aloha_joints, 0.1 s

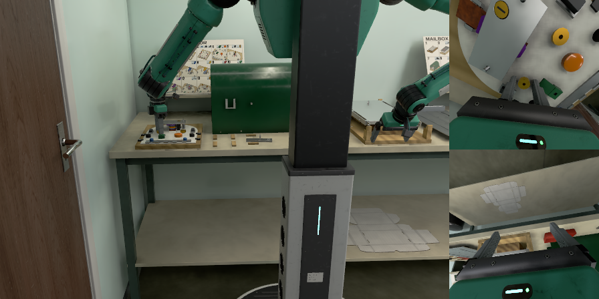R joints -17 75 -70 131 -40 -59 108, 200 -342 94, 59 0 -81, 0 100 0, 110. L joints 21 37 -13 63 39 -82 108, 566 540 37, 0 0 -100, -91 -41 0, 35. Torso joints 900. Base. Camera -1178 272 532, 95 -1 -32, -2 -100 -1
[0.367, 0.644, -0.233, 1.097, 0.684, -1.427, 1.883, 0.32, -0.296, 1.308, -1.225, 2.279, -0.707, -1.028, 1.880, 1.00, 0.900, 0.000, 0.000, 0.000]

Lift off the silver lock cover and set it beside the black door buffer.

[0.364, 0.649, -0.229, 1.116, 0.687, -1.442, 1.889, 0.32, -0.296, 1.308, -1.225, 2.279, -0.707, -1.028, 1.880, 1.00, 0.900, 0.000, 0.000, 0.000]
